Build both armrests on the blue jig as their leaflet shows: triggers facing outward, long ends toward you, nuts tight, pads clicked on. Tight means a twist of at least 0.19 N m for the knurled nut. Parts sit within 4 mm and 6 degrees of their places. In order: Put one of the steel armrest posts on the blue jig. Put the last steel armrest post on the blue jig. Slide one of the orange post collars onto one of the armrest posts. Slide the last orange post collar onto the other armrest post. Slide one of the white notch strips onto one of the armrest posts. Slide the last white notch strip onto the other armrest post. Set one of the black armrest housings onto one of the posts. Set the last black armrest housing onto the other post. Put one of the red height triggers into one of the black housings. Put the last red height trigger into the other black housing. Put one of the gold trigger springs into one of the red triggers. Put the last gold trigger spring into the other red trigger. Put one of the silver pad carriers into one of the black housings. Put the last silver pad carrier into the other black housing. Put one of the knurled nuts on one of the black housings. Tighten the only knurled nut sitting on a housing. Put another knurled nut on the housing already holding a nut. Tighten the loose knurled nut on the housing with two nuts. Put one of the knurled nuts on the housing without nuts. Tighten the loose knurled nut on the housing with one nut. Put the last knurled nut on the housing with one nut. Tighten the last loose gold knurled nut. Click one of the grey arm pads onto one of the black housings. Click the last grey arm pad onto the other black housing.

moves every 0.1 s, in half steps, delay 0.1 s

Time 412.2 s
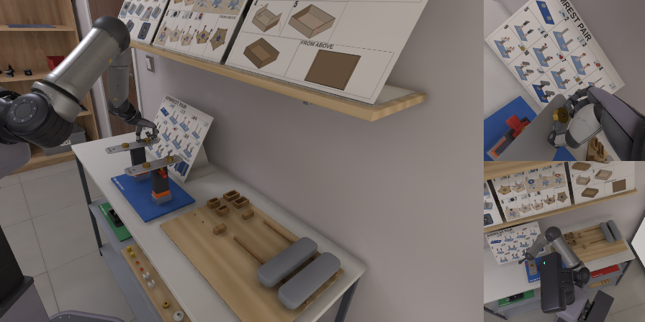C529 R414624507500600500557500582018t514518591i514560592m505536561r492534554e422521445

R495500497500344500500
R499500498500344500500
R501500497499344498500m500500501e556542484
R503500497501344497500e538550506
R504500499502344499500
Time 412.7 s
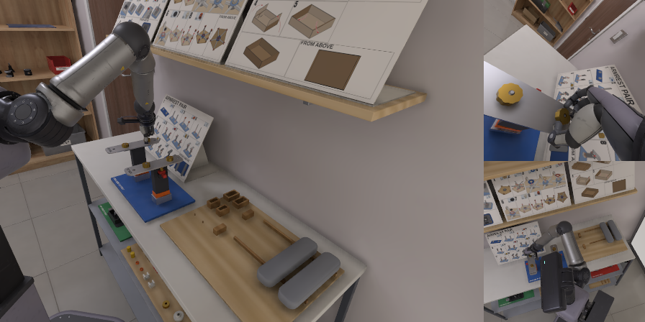C529 R412624507500600500446500584018t514518591i514560592m505536562r492534555e435526439

R502498499500344500500
R501498497500352500500
R501498496498392501500
R501498496498438501500
R499498496
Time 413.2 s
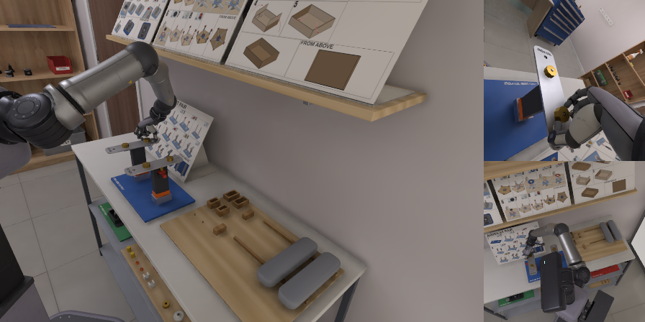C529 R413624507500600500401500515018t514518591i514560592m505536562r492534555e435537447

hold
hold
hold
R497498499500502500500t501505500i500495500
R497498499500506500500
